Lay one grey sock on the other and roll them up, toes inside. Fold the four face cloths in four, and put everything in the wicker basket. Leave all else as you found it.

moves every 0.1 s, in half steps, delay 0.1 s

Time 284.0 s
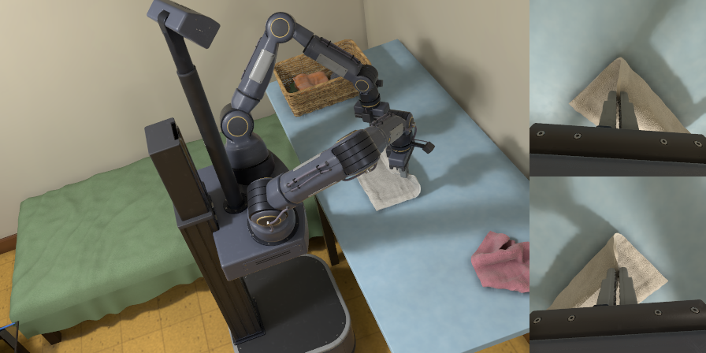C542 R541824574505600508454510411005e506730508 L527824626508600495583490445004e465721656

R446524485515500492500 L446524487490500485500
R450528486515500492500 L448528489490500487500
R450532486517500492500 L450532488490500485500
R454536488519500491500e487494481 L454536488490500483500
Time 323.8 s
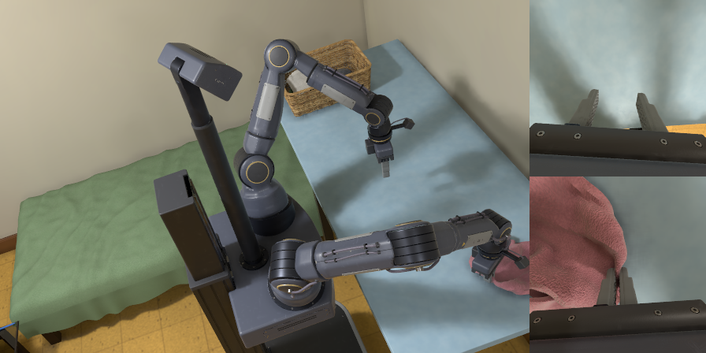C542 R582844483502600503432503427005e527742443 L526809569500600500509500400052e466714603

R440486490500498502500
R434492491500496502500
R430492489e469470482
R428494491500496500500e470470484
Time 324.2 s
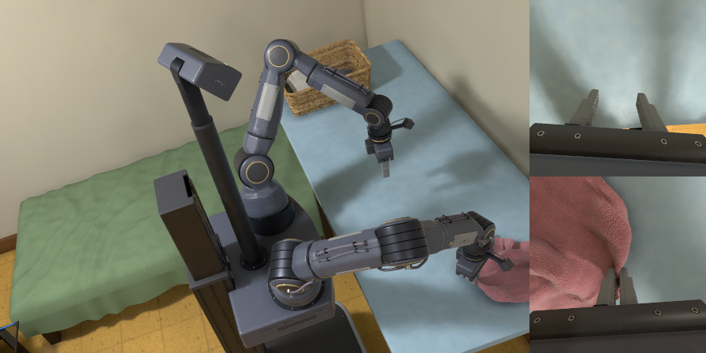C542 R570841480502600503433503426005e520734440 L526809569500600500509500400052e466714603

R429496493e472470490
R429496493e473472493
R431498495498498500500e473474495
R431498497498496500500
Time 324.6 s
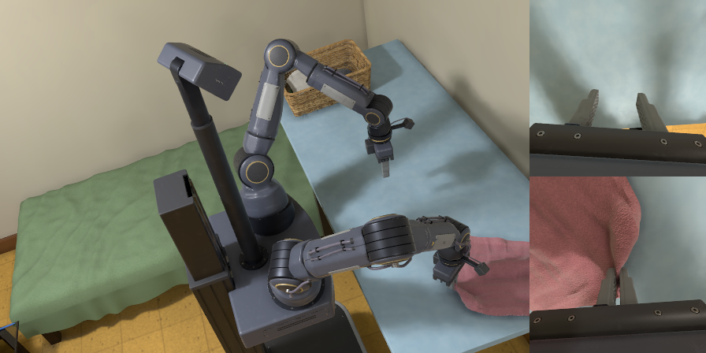C542 R555840479502600503434503425005e513727437 L526809569500600500509500400052e466713603

R431498499
R431498499500498502500
R432498501500496502500
R436498502
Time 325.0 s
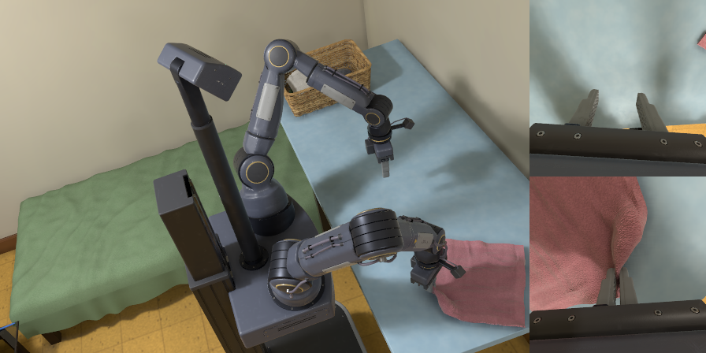C542 R540840478502600502436503424005e508721437 L526809569500600500509500400052e466714603

R446498503500498500500
R458498503
R470500502
R484500500
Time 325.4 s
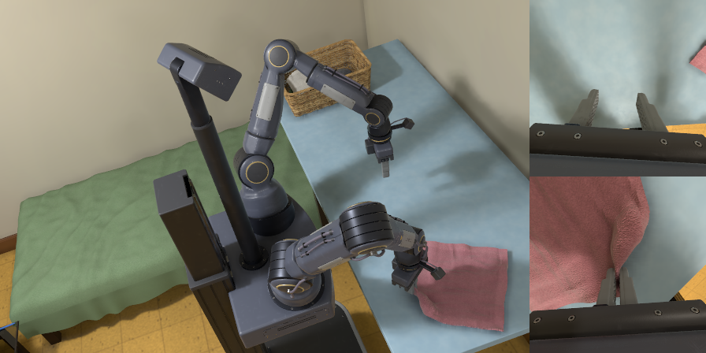C542 R529839479501600502437503423005e504717438 L526809569500600500509500400052e466714603

hold
R498498500500498500500
hold
hold
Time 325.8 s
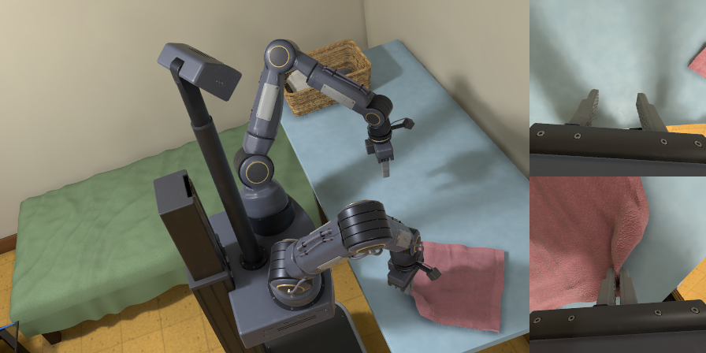C542 R527839479501600502437503422005e503717439 L526809569500600500509500400052e466714603

L501502490500498500500
L505506477498494500500
L509512462498492498500
L512516452500490498500
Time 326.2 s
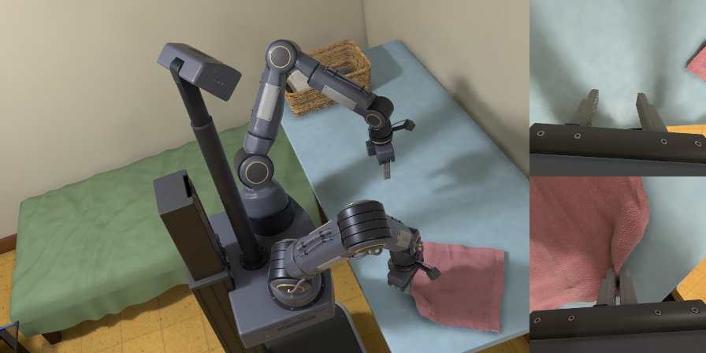C542 R527839479501600502437503422005e503717439 L527810567500600500511500401052e467714602

L515522442500488500500
L516526437500486500500
L516530435498486498500
L516532435498484498500
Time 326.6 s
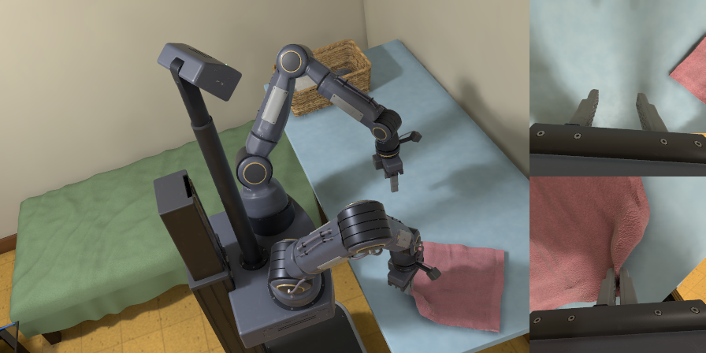C542 R527839479501600502437503422005e503717439 L530814556500600500519500402052e476717596

L514534440498484500500
L514536438498486500500
L513536442500486498500e541526462
L513538442498486498500
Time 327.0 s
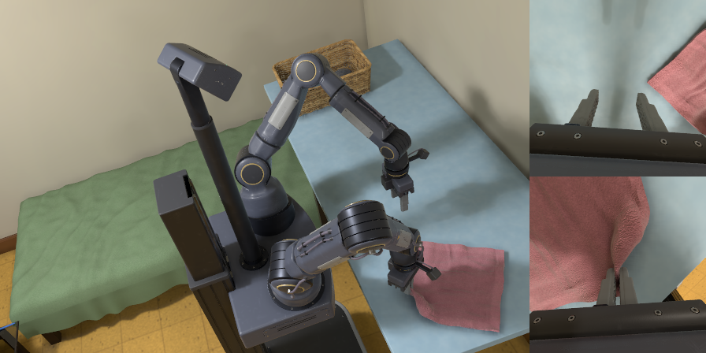C542 R527839479501600502437503422005e503717439 L534822542500600498530498405052e485721588

L511540444498488498500
L511544444498488498500
L508542451498490498500
L507538459498492498500
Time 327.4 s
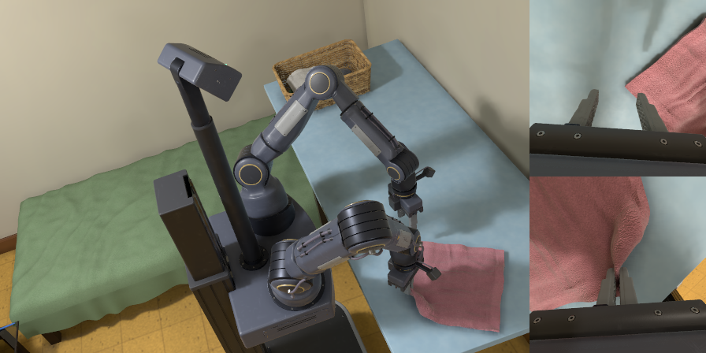C542 R527839479501600502437503422005e503717439 L537831530501600498539497408052e494727578

L504530471500494498500
L504520481500496498500
L501510490
hold
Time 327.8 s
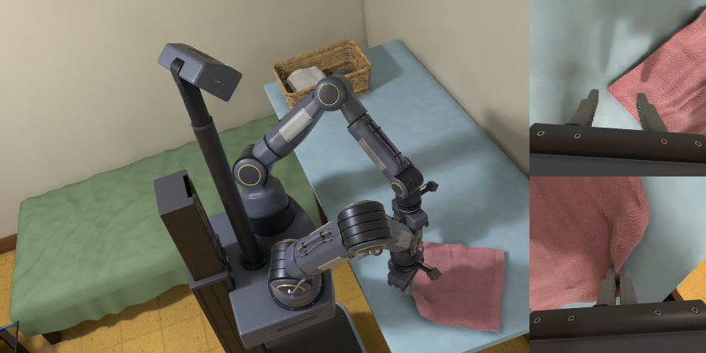C542 R527839479501600502437503422005e503717439 L538838522502600497544497410052e498731572

hold
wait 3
L496500503
hold
L498498502
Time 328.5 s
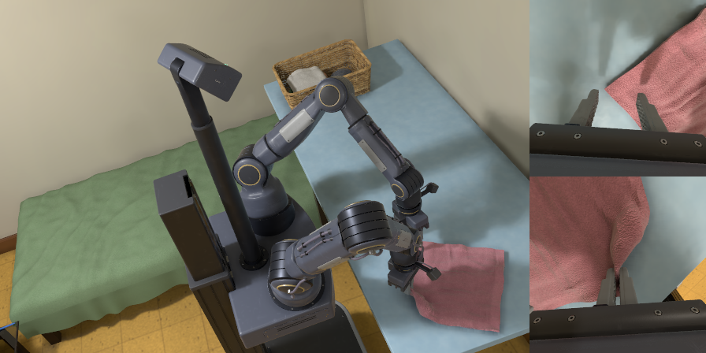C542 R527839479501600502437503422005e503717439 L538838522502600497544496410052e498731572

hold
hold
L498508502
L498516500
L500522500
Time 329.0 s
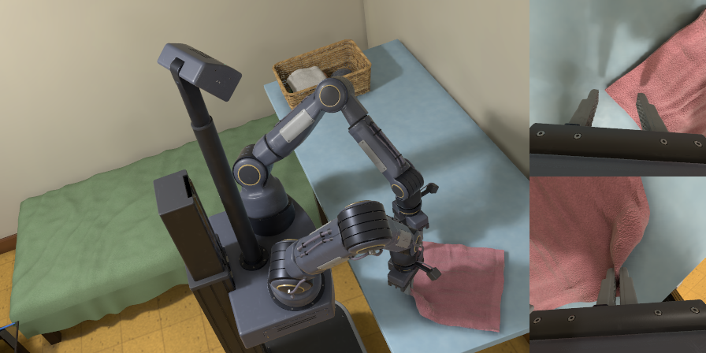C542 R527839479501600502437503422005e503717439 L538840522502600497544496410052e498732572

L500520500
L498520500498498502500
L498518500
L500510500500500500500
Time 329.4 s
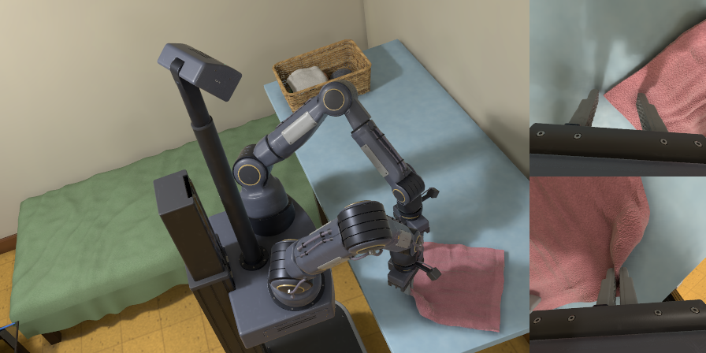C542 R527839479501600502437503422005e503717439 L539844522501600496544496411052e500734571

L498502500
hold
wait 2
L498502502
hold
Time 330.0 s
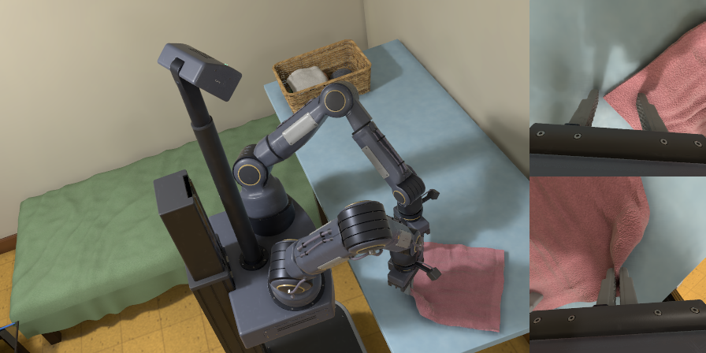C542 R527839479501600502437503422005e503717439 L539845522501600497544496410052e501735570

L498504500
L498504500
hold
L498504502
hold
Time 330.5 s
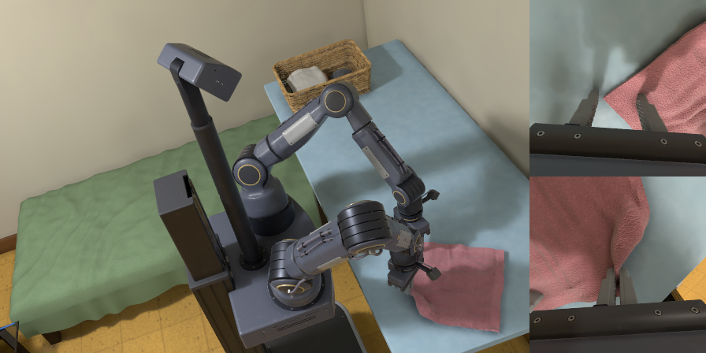C542 R527839479501600502437503422005e503717439 L539846522501600496544496410052e501735570

hold
L498504500500500500493
L499504496
L501504494
L503502492
L501504494502500502493
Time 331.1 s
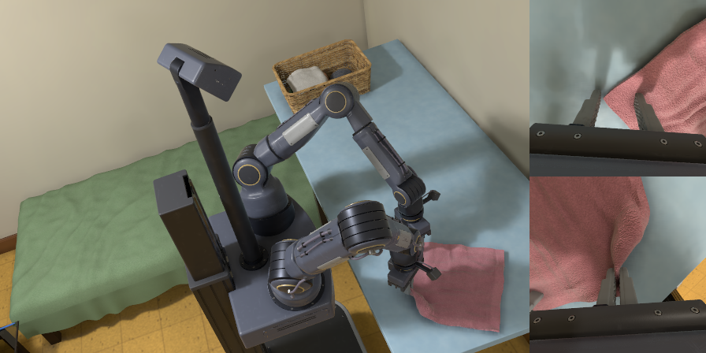C542 R527839479501600502437503422005e503717439 L539846521502600496544495410045e501736570

L501504492
L501502492500500500493
L501504490500500500500
L501504492500500500493
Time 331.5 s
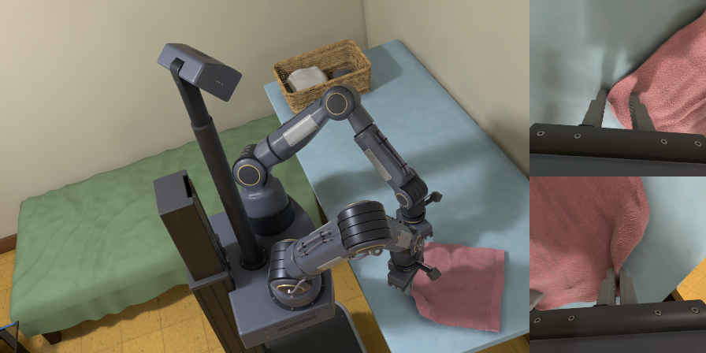C542 R527839479501600502437503422005e503717439 L540846519502600496544496410032e502737568

L501504492
L499504494502500500493
hold
L498504498500500502493
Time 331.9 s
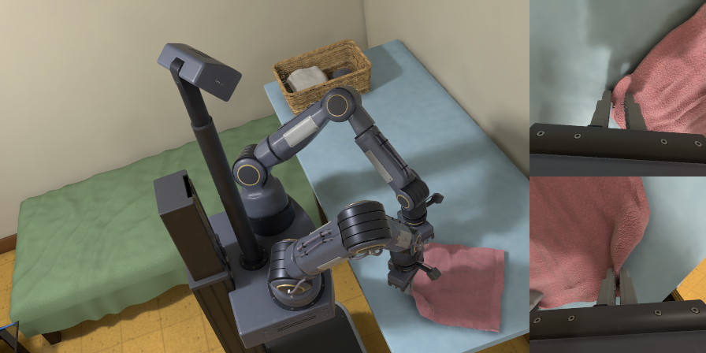C542 R527839479501600502437503422005e503717439 L541846518502600497544496410018e502737567

hold
L496506503500500500496
hold
L496506503500500502497
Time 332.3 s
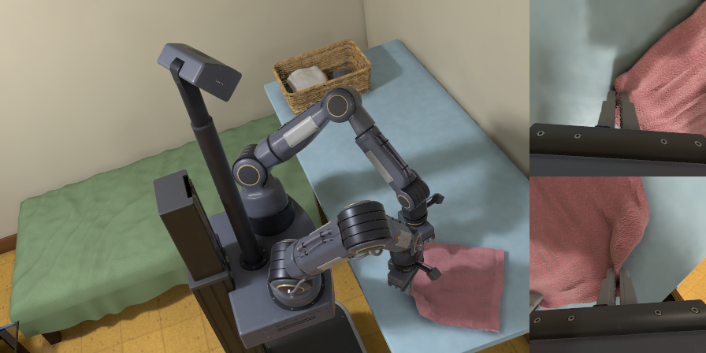C542 R527839479501600502437503422005e503717439 L541846517502600496544496410006e502737567

L496506503500500502500
hold
L495504505502500500500
R500494502 L493496509
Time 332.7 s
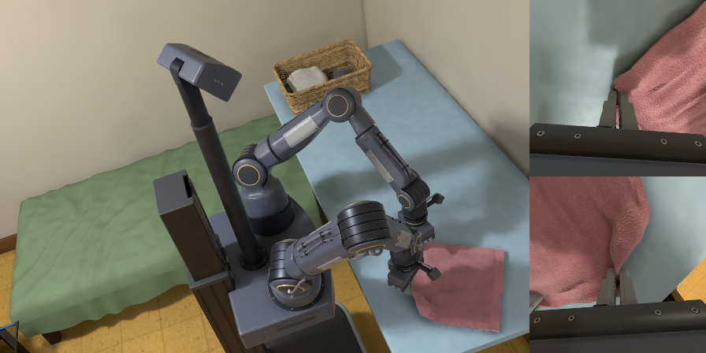C542 R527839479501600502437503422005e503717439 L541846517501600496544496410004e502737567

R500486502 L488484514502496502504
R503478504498498500500 L485470522504494501500
R503470506498496500500 L479454527504492501500
R501462510498494500500 L476446531504488501500
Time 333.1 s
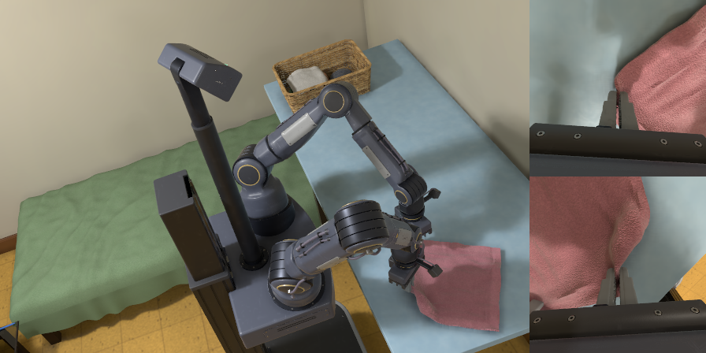C542 R528836479501600502438502422005e501716438 L539841521501600498547498412004e500734568

R502456514498494500500 L473440538502486502500
R502452518498494500500e477486495 L469440540502484500500
R501450520498494500500 L469442542502484500500
R499448520498494500500 L469442542504484501500
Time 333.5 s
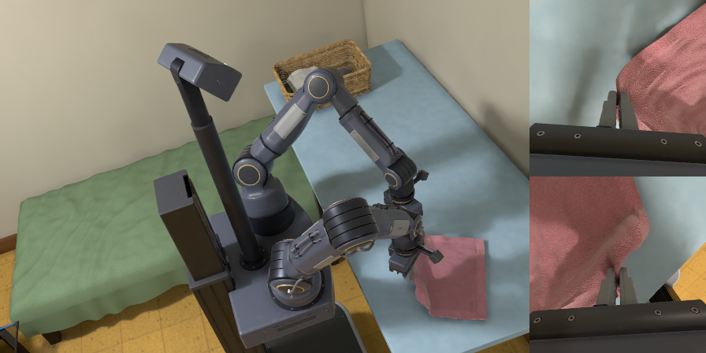C542 R529827483501600502441502419005e496712438 L533829528501600499556498417004e492724574

R499448522498494500500 L467442543504484501500
R497448523496494503500 L467442543504484501500
R495444521496494503500 L467440543504482501500
R495442521496494501500 L467440541502482502500e448470531
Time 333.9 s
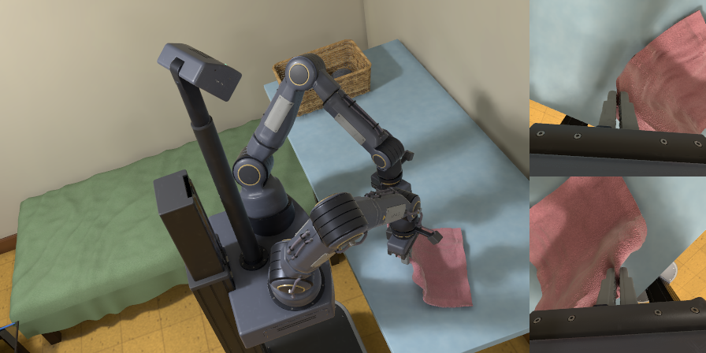C542 R529816489500600502445501417005e491709439 L527816535500600499565499424004e481715580

R495442521498494500500 L467440539502486502500
R493440523498492500500 L469440538502486502500
R491438521496492499500 L468440536504484501500
R490438519496494499500 L466438537504484501500
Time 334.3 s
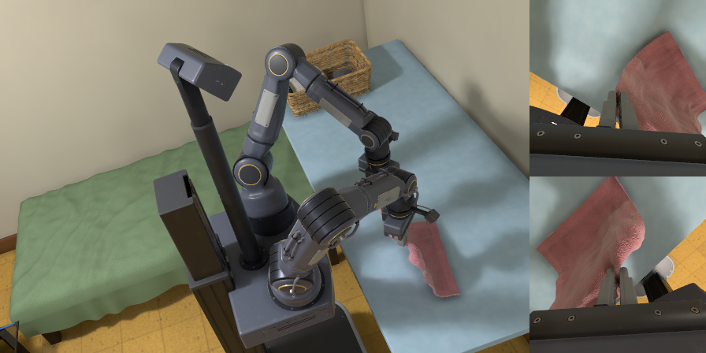C542 R527803494500600502449501414005e486706440 L520804542500600499574499433004e469708586

R489438522498494500500 L465438537504486501500
R487438522498494500500 L465440539504486501500
R486440520496494501500 L463442539504486501500
R484442518496494499500 L463442539504488501500
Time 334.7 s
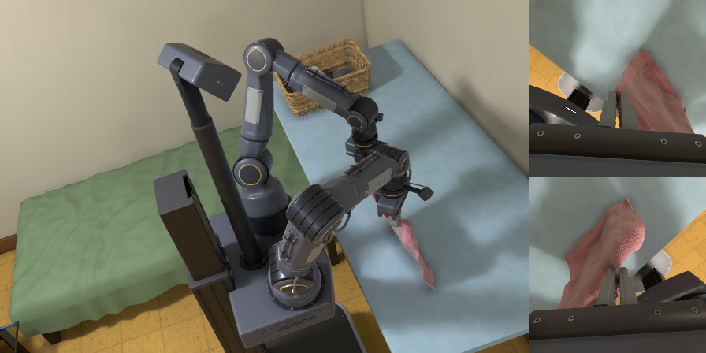C542 R525790501500600502452502412005e481704441 L514790548501600499581499441004e455703589

R480446517496496499500 L461444539504492501500
R476450513 L461452539
R475458507 L464460535504498503500
R478470501 L472472530504500503504
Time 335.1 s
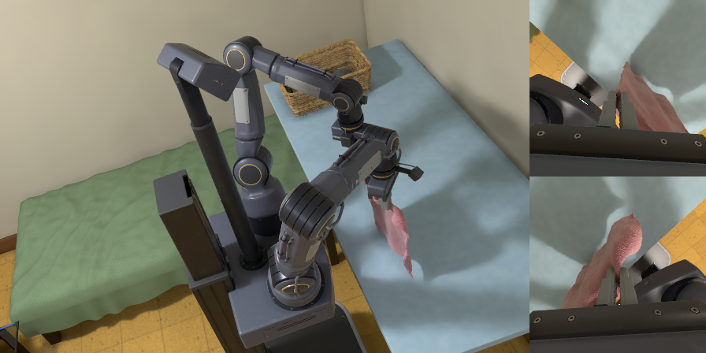C542 R520779506500600503454502411005e477703442 L507779554501600498584498446005e441701592

R485482496 L481480525
R493490491 L486490518
R500498488
hold
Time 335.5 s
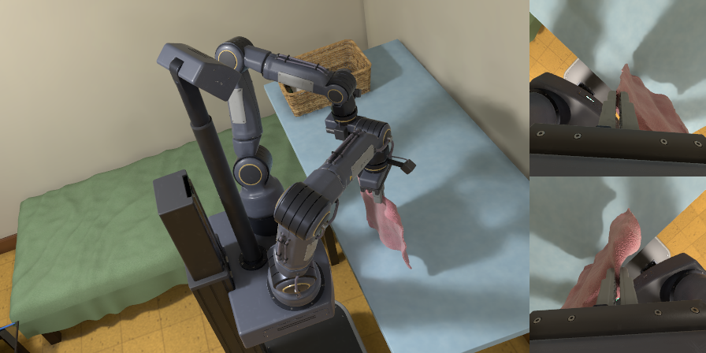C542 R517775508500600503454502411005e475702442 L504775556501600498584498446005e435700593

hold
hold
hold
hold
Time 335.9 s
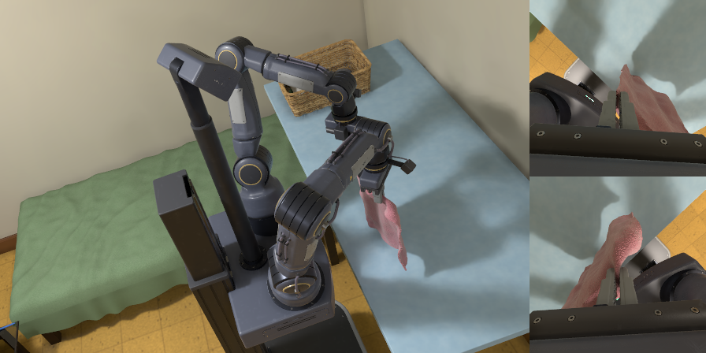C542 R517775508500600503454502411005e475702442 L504776556501600498584498446005e435700593

hold
hold
hold
hold
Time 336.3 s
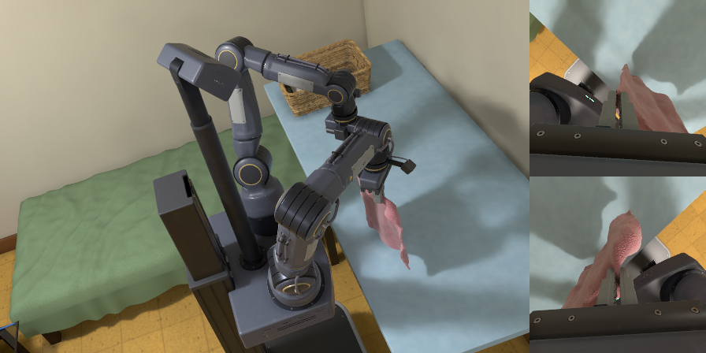C542 R517775508500600503454502411005e475702442 L504776556501600498584498446005e435700593

R503502490 L497500510508502503500
R503502492492498497500
R503502492490498497500 L499500508508502503500
R503502492 L499500506508502501500
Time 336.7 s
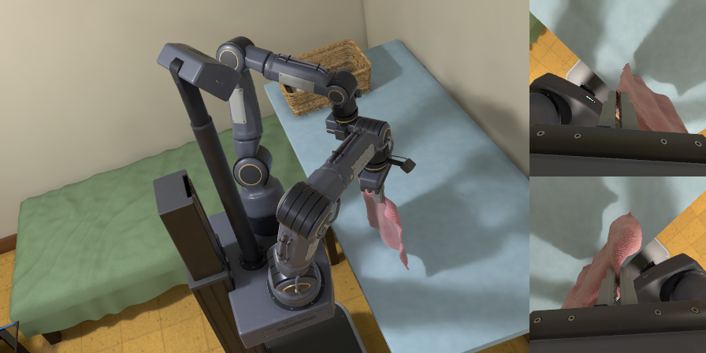C542 R517775508500600501455501411005e476702442 L504775556500600499584500446004e436700592

R503500492492500499500
L497500506
R501502492496500499500
R501502490
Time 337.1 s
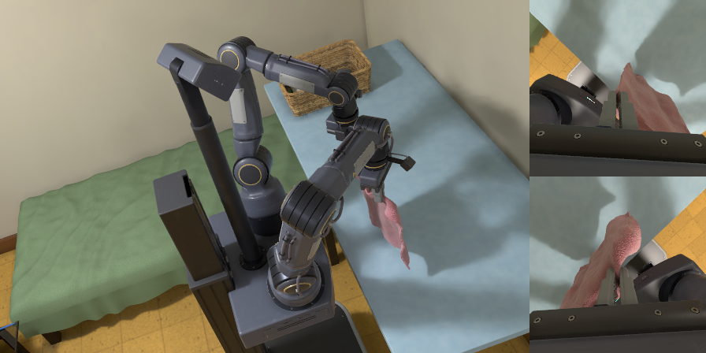C542 R517775509500600499455499411005e478702443 L504775556500600501584500445004e437700592

hold
hold
hold
hold
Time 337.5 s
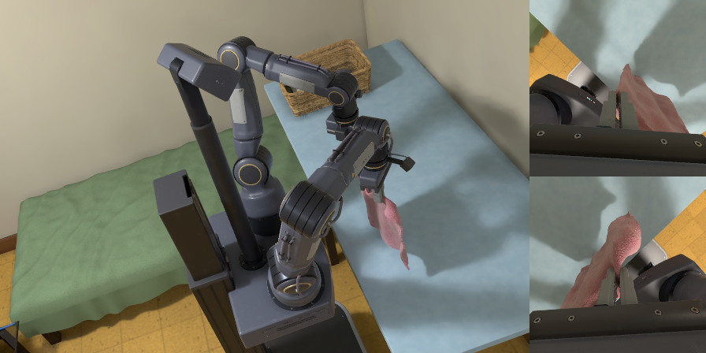C542 R517775508500600499455499411005e477702443 L504775556500600501584500445004e437700592

hold
hold
hold
hold
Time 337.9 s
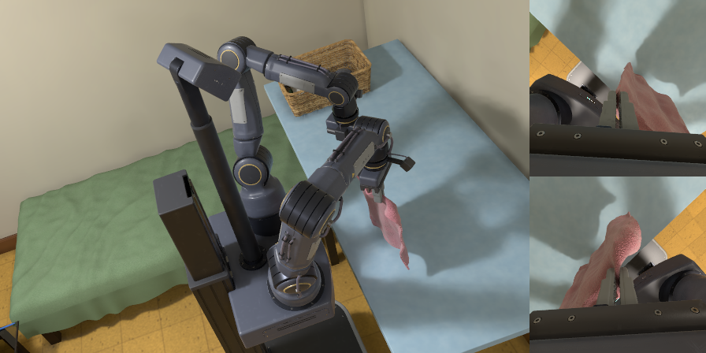C542 R517775508500600499455499411005e477702443 L504775556500600501584500445004e437700592

hold
hold
hold
hold
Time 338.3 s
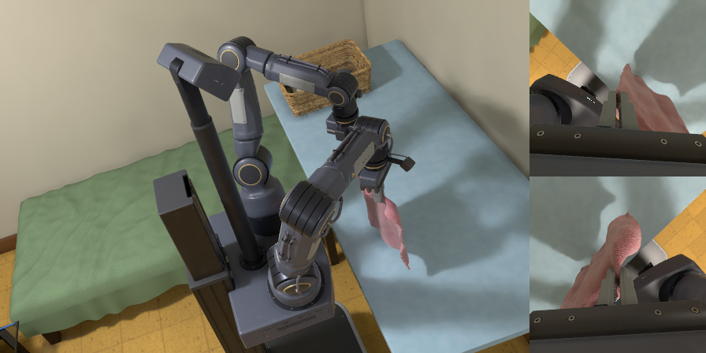C542 R517775508500600499455499411005e477702443 L504775556500600501584500445004e437700592

hold
hold
hold
hold
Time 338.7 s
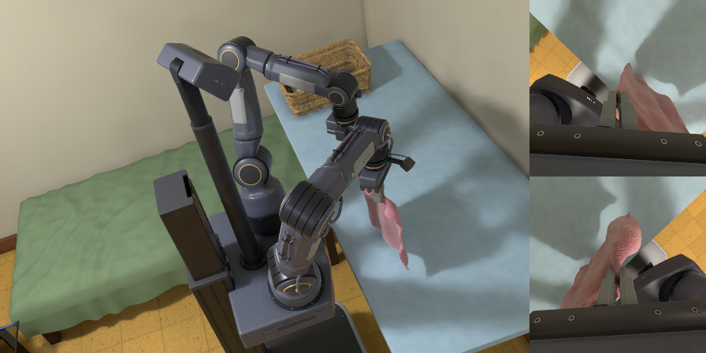C542 R517775508500600499455499411005e477702443 L504775556500600501584500445004e437700592

hold
hold
hold
hold
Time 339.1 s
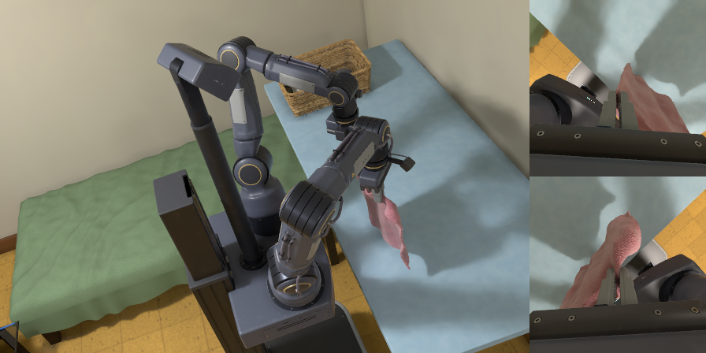C542 R517775508500600499455499411005e477702443 L504775556500600501584500445004e437700592

hold
L497500506
R501500496 L498500502
R500500500 L500500498
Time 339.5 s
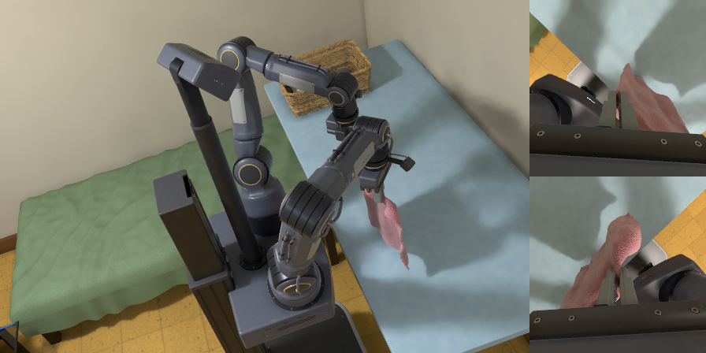C542 R517775508500600499455499411005e477702443 L504775556500600501584500445004e437700592

R498502502498500500500 L501500496502500502500
R497500504 L499500494500500502504
R498500502
L500498498
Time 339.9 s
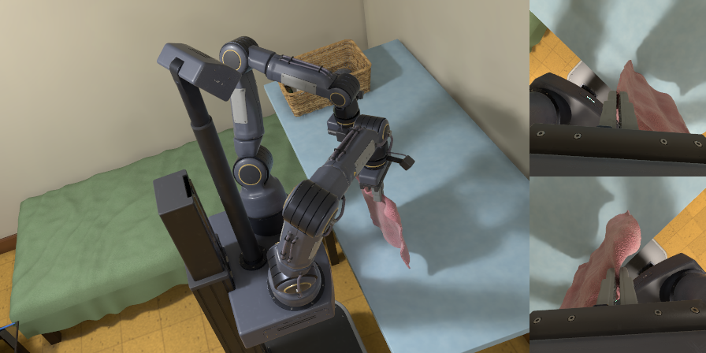C542 R517775510500600499455499411005e479702443 L504776555499600501584502446003e439700592

L500498498
hold
hold
hold
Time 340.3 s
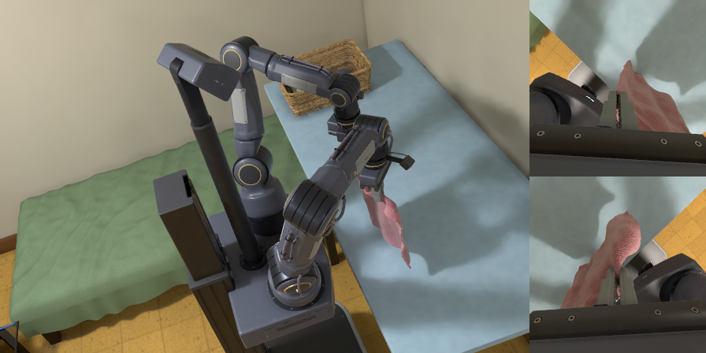C542 R517776510500600498455499411005e479703443 L505775554499600501584502445003e439700592

hold
hold
L498500498
hold
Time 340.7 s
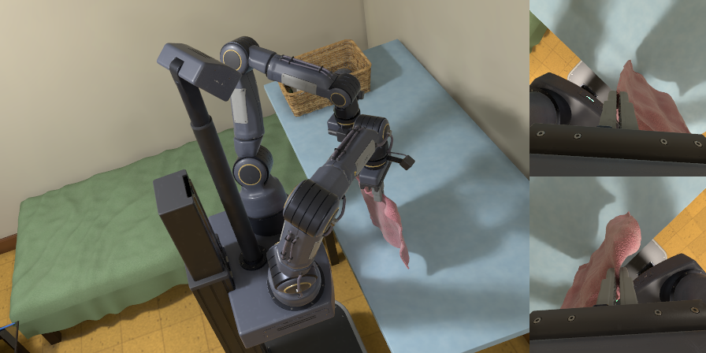C542 R517776510500600498455498411005e479703443 L505775554499600501584502445003e439700592

hold
hold
B500501500
B500508500
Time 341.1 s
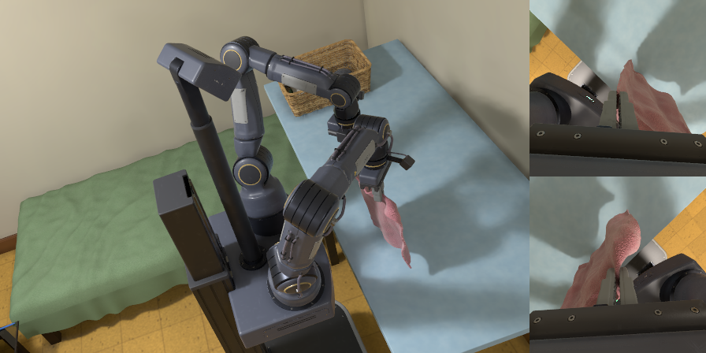C542 R517776510500600498455498411005e479703443 L505776554499600501584502445003e439700592

B500520500
B500534500
R495498509498500498500 B500545501
B499555501
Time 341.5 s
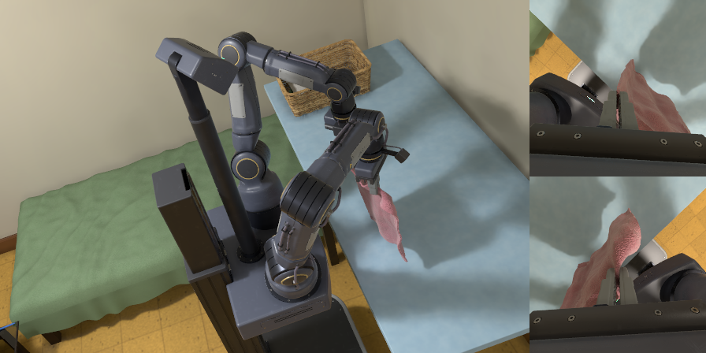C542 R514776519500600499455499411005e477703451 L502776564499600502584502445003e437700599

B499560501
B499563501
B500563501
B500557500
